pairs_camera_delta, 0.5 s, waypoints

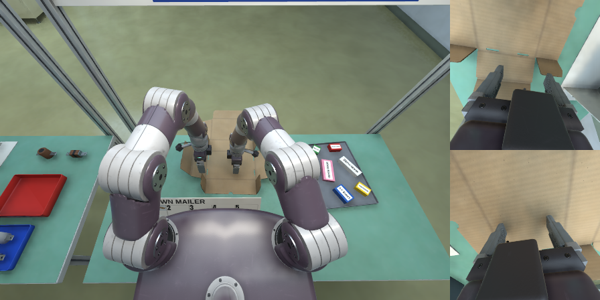R 56 72 967, 0 53 85, 2 -85 53, 87. L -105 57 875, 0 60 80, -2 80 -60, 88. Base. Head 0 58. Camera 884, 0 -53 -85

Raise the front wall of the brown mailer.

R: position x=+0 y=+6 z=+10 grip=-1 | L: position x=-3 y=+72 z=-17 rotation rx=-3.0 ry=-0.3 rz=+0.2 grip=+6 | base forward=+0 left=+0 turn_left=+0.0 | head pan=+0.0 tilt=-0.1
